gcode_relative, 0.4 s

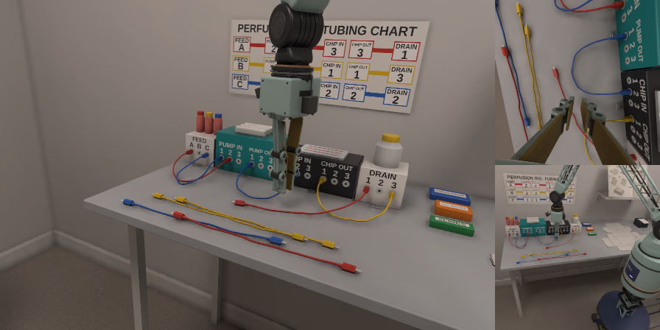R 595 -425 66, -2 -1 -100, -26 -97 1, 19. Base. Camera 358 259 343, 42 -85 -32, -89 -46 6

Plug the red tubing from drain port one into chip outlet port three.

G91 G1 X61.5 Y37.8 Z-9.3 A0.3 B0.0 C21.0 S19.4
